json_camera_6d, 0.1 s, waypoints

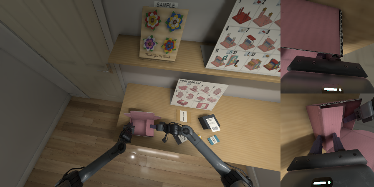R 116 290 820, -62 17 76, -77 -26 -58, 36. L -90 291 889, 6 -12 99, -99 -9 5, 13. Base. Head 0 63. Camera 946, 0 -45 -89
{"right": {"position": [0.116, 0.290, 0.820], "rotation": [-0.101, 0.952, -0.289, -0.774, -0.258, -0.578], "gripper": 0.036}, "left": {"position": [-0.090, 0.291, 0.889], "rotation": [-0.080, 0.989, 0.121, -0.995, -0.087, 0.055], "gripper": 0.013}, "base": [0.000, 0.000, 0.000], "head": [0.001, 1.101]}

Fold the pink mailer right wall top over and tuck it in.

{"right": {"position": [0.117, 0.290, 0.820], "rotation": [-0.105, 0.951, -0.292, -0.778, -0.261, -0.571], "gripper": 0.036}, "left": {"position": [-0.090, 0.299, 0.902], "rotation": [-0.084, 0.985, 0.148, -0.994, -0.093, 0.055], "gripper": 0.009}, "base": [0.000, 0.000, 0.000], "head": [-0.007, 1.102]}
